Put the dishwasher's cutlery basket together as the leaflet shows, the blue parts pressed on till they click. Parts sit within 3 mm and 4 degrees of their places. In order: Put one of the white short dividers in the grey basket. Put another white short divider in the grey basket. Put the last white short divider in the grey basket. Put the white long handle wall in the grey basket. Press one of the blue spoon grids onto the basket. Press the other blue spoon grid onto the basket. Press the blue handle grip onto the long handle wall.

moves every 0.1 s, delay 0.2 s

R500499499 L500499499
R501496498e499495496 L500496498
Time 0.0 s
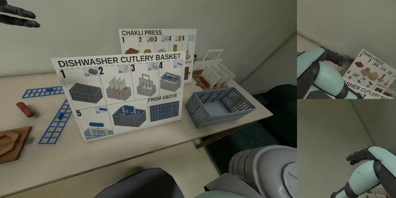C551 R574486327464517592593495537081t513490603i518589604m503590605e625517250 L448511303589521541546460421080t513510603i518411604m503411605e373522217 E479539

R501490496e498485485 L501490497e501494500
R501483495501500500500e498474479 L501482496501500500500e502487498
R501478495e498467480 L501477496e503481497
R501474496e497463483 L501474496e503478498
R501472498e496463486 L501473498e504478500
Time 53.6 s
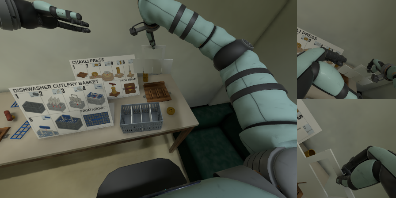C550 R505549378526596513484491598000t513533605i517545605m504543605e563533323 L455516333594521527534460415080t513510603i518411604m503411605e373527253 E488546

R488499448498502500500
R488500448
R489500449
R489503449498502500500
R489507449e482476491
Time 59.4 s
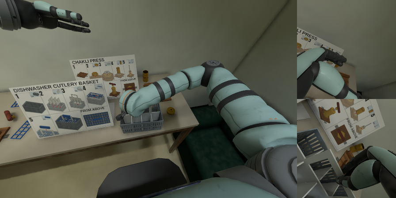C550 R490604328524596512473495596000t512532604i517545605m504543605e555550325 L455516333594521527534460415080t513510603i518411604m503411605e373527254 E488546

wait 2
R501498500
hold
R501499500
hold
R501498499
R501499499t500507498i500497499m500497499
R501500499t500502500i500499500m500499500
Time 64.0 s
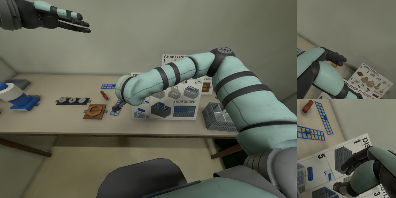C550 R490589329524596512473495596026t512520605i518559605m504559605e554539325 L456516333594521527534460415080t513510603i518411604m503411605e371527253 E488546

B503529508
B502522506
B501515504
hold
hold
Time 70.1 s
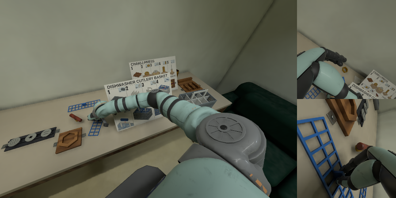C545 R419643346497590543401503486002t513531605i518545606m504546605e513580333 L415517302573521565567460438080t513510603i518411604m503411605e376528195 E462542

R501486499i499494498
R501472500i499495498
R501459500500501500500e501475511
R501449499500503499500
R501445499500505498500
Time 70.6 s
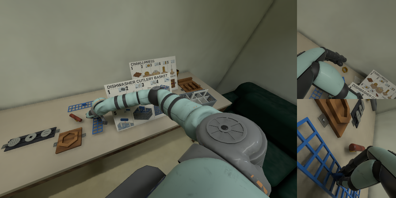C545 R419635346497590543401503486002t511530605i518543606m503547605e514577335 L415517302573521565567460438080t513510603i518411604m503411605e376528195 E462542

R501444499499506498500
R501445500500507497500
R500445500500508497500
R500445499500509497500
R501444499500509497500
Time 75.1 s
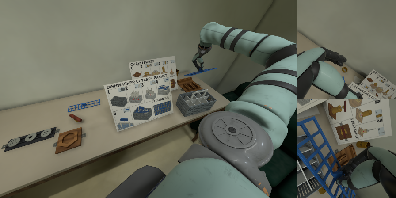C545 R584571392555581480462546580002t512531605i519545606m503547605e598524316 L415517303573522565568460438080t513510603i518411604m503411605e375528196 E462542

R508550502499507499500
R502550500499505500500
R499547499499503500500
R498537499
R498525498
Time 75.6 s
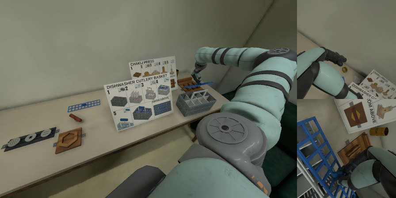C545 R591598394554579470473550582002t512531605i519545606m503546605e595529321 L415517303573522565568460438080t513510603i518411604m503411605e376528195 E462542

R499512498
hold
hold
hold
hold
hold
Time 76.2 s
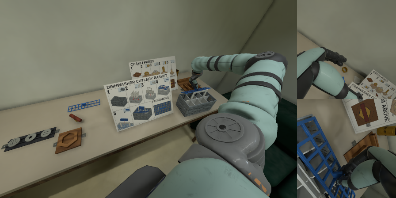C545 R590608394554579470473550582002t512531605i519545606m503546605e593532324 L415517302573522565568460438080t513510603i518411604m503411605e376528195 E462542

R498498498
hold
hold
R499498498
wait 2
R500499496505502497500
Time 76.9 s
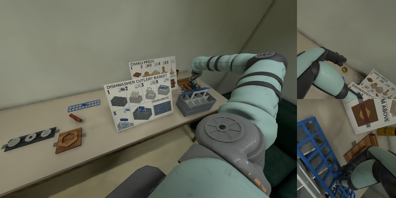C545 R590608394554579470473550582002t512531605i519545606m503546605e593532324 L415517302573522565568460438080t513510603i518411604m503411605e376528195 E462542

R500500493508504495500
R501501492506503497500
R502503492
R501504494
R500504497
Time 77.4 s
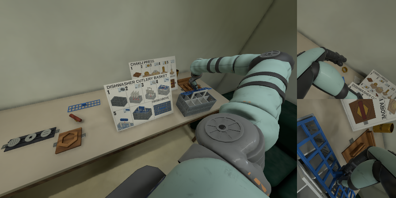C545 R590609392556578474479544587002t512531605i519545606m503546605e595531322 L415517302573522565568460438080t513510603i518411604m503411605e376528195 E462542

R499505499500500501500
R498505499
R499505498499500502500
R501504498499500504500
R501501499
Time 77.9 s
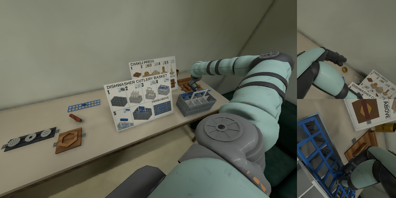C545 R590613391556579474479544587002t512531605i519545606m503546605e595532322 L415517303573522565568460438080t513510603i518411604m503411605e376528195 E462542

R500499499
hold
hold
R501499498506500502500t502515495i498491496m501495497
R501500497513500504500t504527488i497483492m501491495
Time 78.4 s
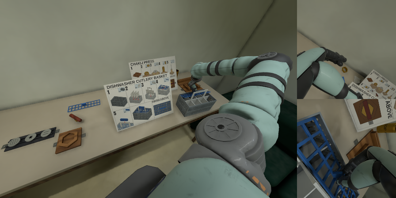C545 R590614391553581473477544587002t512531605i519545606m503546605e595532323 L415517302573522565568460438080t513510603i518411604m503411605e376528195 E462542

R502500495515500504500t506538477i497474485m501487492
R501501495514500504500t507539475i497473484m501486492
R500505495508499503500
R500507495
R500507496
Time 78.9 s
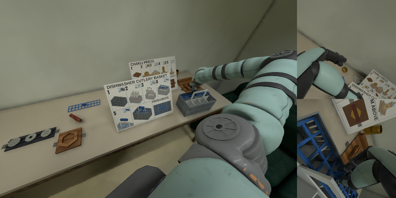C545 R591616391548588491475523594000t512533605i518544606m502546604e598529318 L415517302573522565568460438080t513510603i518411604m503411605e375528196 E462542

R500507498
R500507498
R500509498
R501511499t507540474i497473483m502491495
R501512499
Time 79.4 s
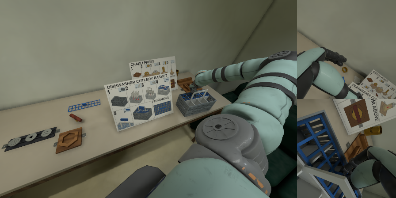C545 R591618391547588493474521594000t512531605i517543606m502543603e599529318 L415517303573521565567460438080t513510603i518411604m503411605e376528196 E462542

R501511498
hold
R502506498
R502502498
R501499498
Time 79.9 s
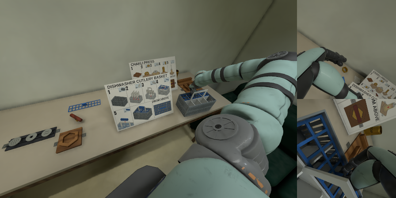C545 R591619391547588493474521594000t511531605i518543605m501543603e598530319 L415518303573521565567460438080t513510603i518411604m503411605e376529197 E462542

R501496498
hold
R500497498500500500500
hold
hold
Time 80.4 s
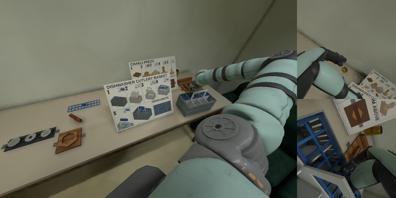C545 R591618390547588492474522594000t513531605i518543605m501543603e598529317 L415517303573522565568460438080t513510603i518411604m503411605e375528195 E462542

R500498498t503533483i498479489m502493496
R500499499t501512496i499493497m501498499
Rt500499500i500501500m500501500
R500498499t500499500
R499490501t500499500i500502500m499502500
R498479504t500499500i500502500m499503500
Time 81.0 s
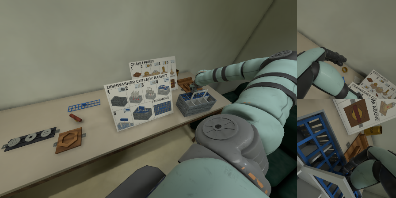C545 R591618390547588493474522594003t513529605i518545606m501544603e599529317 L415517303573522565568460438080t513510603i518411604m503411605e376528196 E462542

R497467508t500496499i500507499m499506500
R497459509t500492499i500512500m500512502
R496457507t500492499i500511500m501511502
R498458504m502508501
R499466502t500498500i500503500m502504501
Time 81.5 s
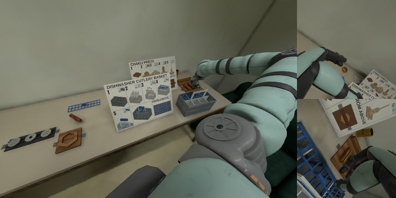C545 R589603394547588492474522594018t513523605i518553605m500553604e599526315 L415517303573522565568460438080t513510603i518411604m503411605e376528195 E462542

R500476500
R500488499m501501501
Rm501500500
R500498499
hold
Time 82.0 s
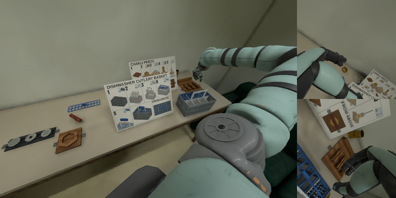C545 R589591395547588492474522594026t513520605i518558605m503559605e600523311 L415517303573522565568460438080t513510603i518411604m503411605e376528196 E462542

B500501500
B503505497
B509513493
B515522488
B520531484
B525539480
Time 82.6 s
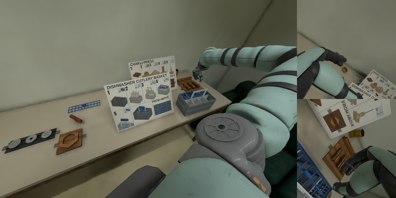C545 R588591395546588492474522594026t513520605i518558605m503559605e599523312 L415517302572522565568460438080t513510603i518411604m503411605e375528195 E462542

B530545476
B533549473
B535552471
R501500500 B536553471
B535553471
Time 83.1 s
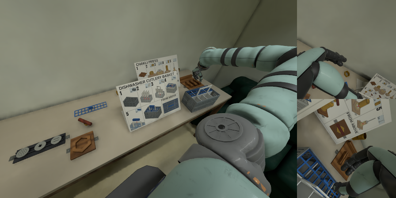C545 R589590395547588492474522594026t513520605i518558605m503559605e603523313 L415517303573521565568460438080t513510603i518411604m503411605e379529195 E462542

B534552472
B532548474
B529543477
B524536481
B518528485
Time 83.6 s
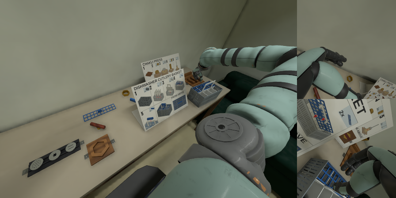C545 R589590395547588492474522594026t513520605i518558605m503559605e604523313 L415518303573521565567460438080t513510603i518411604m503411605e380528195 E462542

B513520489
B507511494
hold
hold
hold
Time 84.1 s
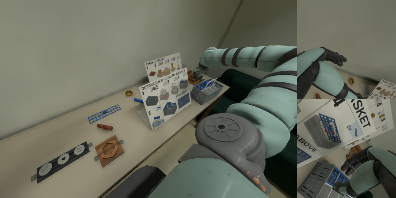C545 R590590395547588492474522594026t513520605i518558605m503559605e602523311 L416518302573521565567460438080t513510603i518411604m503411605e377528195 E462542

hold
hold
hold
hold
hold
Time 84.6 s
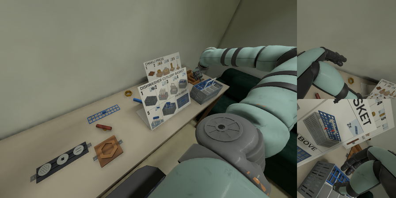C545 R589591395547588492474522594026t513520605i518558605m503559605e600523311 L415517303573522565568460438080t513510603i518411604m503411605e375528195 E462542

hold
R499486498
R496472498
R489461497501499500500
R481454495
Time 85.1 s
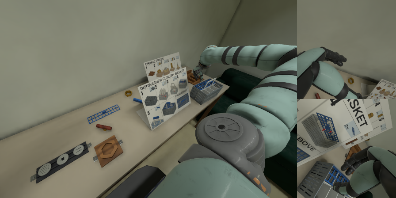C545 R588587395547588492474522594026t513520605i518558605m503559605e600522311 L415517303573522565568460438080t513510603i518411604m503411605e375528195 E462542

R471457492502499501500
R463464490502498501500
R458472489502497501500
R454479489502497502500
R451486489503498502500
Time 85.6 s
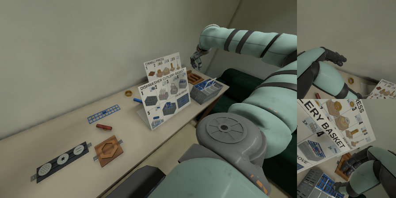C545 R574566392546589497471518594026t513520605i518558605m503559605e601520309 L415517303573522565568460438080t513510603i518411604m503411605e376528196 E462542

R450491488503498501500
R449494488502498501500
R449496488502497502500
R449498488502497502500
R449499487502498502500
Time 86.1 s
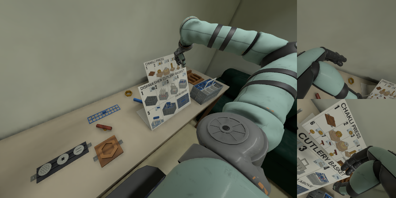C545 R546561386544590503466513593026t513520605i518558605m503559605e596524318 L415517303573522565568460438080t513510603i518411604m503411605e376528196 E462542

R449498487503498502500e471506526
R449498488503497501500e468505525
R449498487502497501500
R449499487502497502500
R450499488503497502500
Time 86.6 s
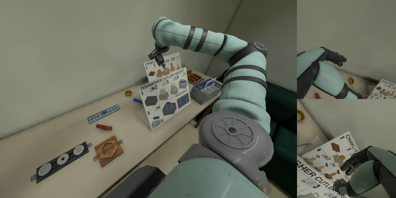C545 R517561380541591510461508592026t513520605i518558605m503559605e582528332 L415517302573522565568460438080t513510603i518411604m503411605e376528195 E462542

R450499488503497502500
R450499487502497502500
R450499487502497502500
R450498488503498502500
R449498488503498503500
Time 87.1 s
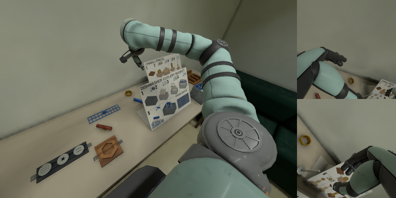C545 R489561374538591516457503590026t513520605i518558605m503559605e559530342 L415517302573522565568460438080t513510603i518411604m503411605e376528195 E462542

R450499488502497503500
R451500488503497502500
R451503488503497502500
R451505488503497503500
R452510489503497503500
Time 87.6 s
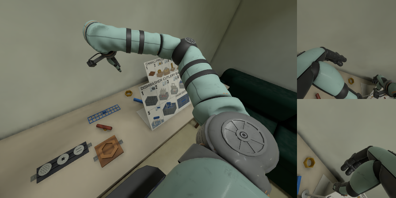C545 R460561368534591521453497588026t513520605i518558605m503559605e533530344 L415517302573522565568460438080t513510603i518411604m503411605e376528195 E462542

R453515489502497503500
R457522490502497503500
R461529491503497503500
R470537493503496502500
R479544495503496503500
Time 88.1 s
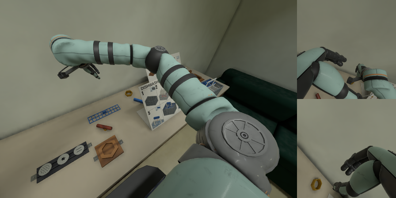C545 R434570363530592526449492586026t513520605i518558605m503559605e510536338 L415517302573521565568460438080t513510603i518411604m503411605e376528195 E462542

R488548497503497503500
R496551499502497503500
R501552500502497503500
R503552500502497503500
R503552499502497502500
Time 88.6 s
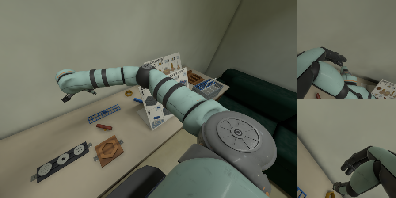C545 R424593361525591532445486582026t513520605i518558605m503559605e501551335 L415517302573521565568460438080t513510603i518411604m503411605e377528195 E462542

R502551499502498502500
R502550500501498502500
R502546500
R502536500501499501500e495517491
R502525500e496510493
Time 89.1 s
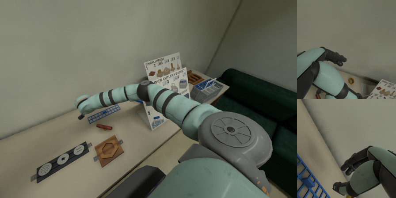C545 R424625361521591536442482579026t513520605i518558605m503559605e502567332 L415517302573521565568460438080t513510603i518411604m503411605e376528195 E462542

R502512500
hold
R502498499
hold
hold
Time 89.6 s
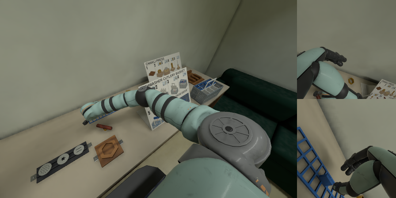C545 R425635361520591537442481579026t513520605i518558605m503559605e500572329 L415517302573521565567460438080t513510603i518411604m503411605e376528195 E462542

Re504516496
R501498499e508530491
Re508534486
Re506534483
Re504532480
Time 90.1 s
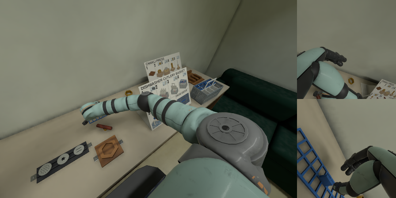C545 R424634361520591536442481579026t513520605i518558605m503559605e502579327 L415517302573521565567460438080t513510603i518411604m503411605e376528195 E462542

Re501529477
Re498526475
Re496523473
R502499500e494519472
Re492515471
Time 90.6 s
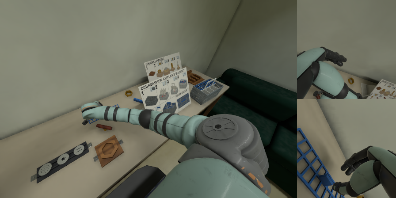C545 R424634361520591536442481579026t513520605i518558605m503559605e504595316 L415517302573521565567460438080t513510603i518411604m503411605e376528195 E462542

R502500500e493510477
Re496504489
hold
hold
R502504501t500503500i500497500m500498500
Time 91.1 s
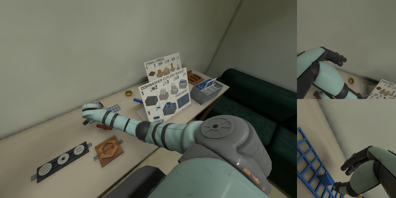C545 R425635361520591537442481579026t513520605i518558605m503559605e501603305 L415517302573521565567460438080t513510603i518411604m503411605e376528196 E462542

R503510501t500506500i500494500m500495500
R502513500
R501514500t500505500i500494500m500495500
R501512500t500505500i500494500m500495500
R502508500t500505500i500494500m500495500
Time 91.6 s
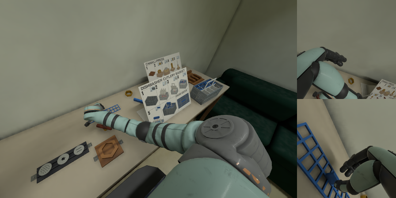C545 R425640361520591537442481579017t513525605i518553606m503554605e501603304 L415517302573521565567460438080t513510603i518411604m503411605e376528195 E462542

Rt500505500i500494500m500495500
Rt500505500i500494500m500495500
Rt500505500i500494500m500495500
Rt500501500i500497499m500498500
Rt500506498i499495498m500499499
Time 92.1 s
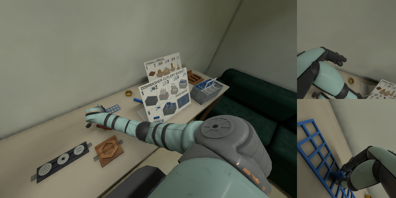C545 R425643362520591537442481579005t513530605i518546606m503548606e501603304 L415517302573521565567460438080t513510603i518411604m503411605e376528195 E462542

Rt501510496i499493497m500498498
R501499500
Rt501510497i499492498m500497499
hold
hold
hold
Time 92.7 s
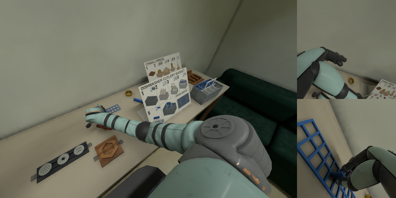C545 R425643362520591537442481579002t513531605i518545606m503547605e501603304 L415517302573521565567460438080t513510603i518411604m503411605e376528195 E462542

hold
R503499500
hold
R503499500
hold
hold
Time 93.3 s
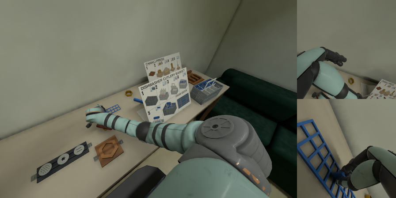C545 R425643362520591537442481579002t513531605i517544606m503547606e501603304 L415517302573521565567460438080t513510603i518411604m503411605e376528196 E462542

R502486500
R502471500
R501458500
R501449500501500501500e496492507
R501445499e495489511
R502444499501501501500e492487510
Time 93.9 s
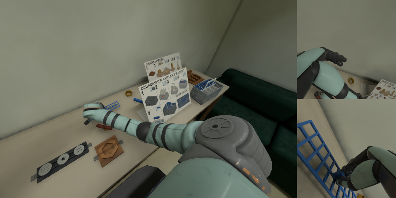C545 R425633362520591537442481579002t513531605i517544606m503546605e502603304 L415517302573521565567460438080t513510603i518411604m503411605e376528195 E462542

R501444500502501501500e491484512
R501444500502501501500e491479515
R502444499502501501500e490478514
R503444500503500501500e489478511
R505445500502500502500e491477512
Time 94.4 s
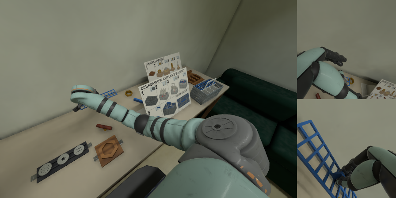C545 R425603362518590539443477579002t513531605i517544606m503546605e498596311 L415517302573521565567460438080t513510603i518411604m503411605e376528195 E462542

R510446501502501502500e493478513
R521450504503501501500e500482515
R531455506502501501500e505489513
R540463508502501502500e509498510
R546472509502501501500e512506508
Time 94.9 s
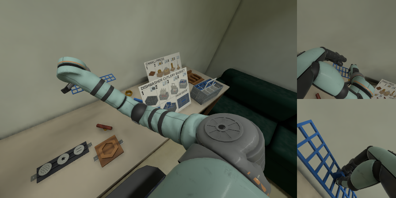C545 R430574363515589543444472578002t513531605i517544606m503546605e496585318 L415517302573521565567460438080t513510603i518411604m503411605e377528196 E462542

R551480510502501501500e516510507
R553486510502501501500e520513506
R554491511503501501500e522514506
R554496511502501501500e524515506
R555498510502501501500e523515503
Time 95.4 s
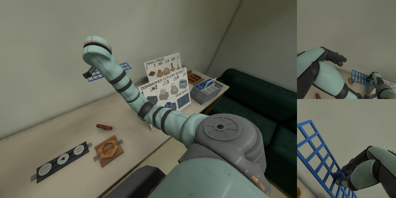C545 R454559367512588547445467577002t513531605i517544606m503546605e503588322 L415517302573521565567460438080t513510603i518411604m503411605e376528195 E462542

R556499511502501501500
R555500511502501501500
R555500511502502501500
R554500510502502501500
R554500510502501501500e532508505
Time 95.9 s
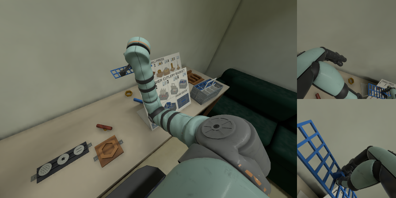C545 R484558374510586551447461575002t513531605i517544606m503546605e516597324 L415517302573521565567460438080t513510603i518411604m503411605e376528195 E462542

R555500511502501501500e538507506
R551499510502501501500e540505506
R532498505e526502503
hold
hold
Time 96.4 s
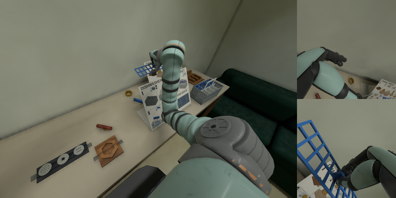C545 R513559380508584554449457574002t513531605i517544606m503546605e534601326 L415517302573521565567460438080t513510603i518411604m503411605e376528195 E462542

R499499499
hold
R505498500
R524499504501500501500
R544499508502500501500
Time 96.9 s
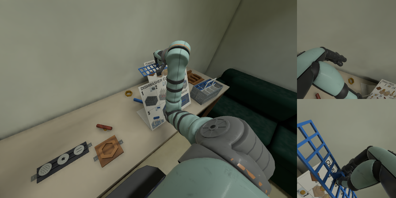C545 R515559380509584554449457575002t513531605i517544606m503546605e537601326 L415518302573521565567460438080t513510603i518411604m503411605e376528196 E462542

R554499509502501501500
R555499509502501502500
R554499510503501502500
R553499510503501501500e524500496
R553498509502501501500e520498498
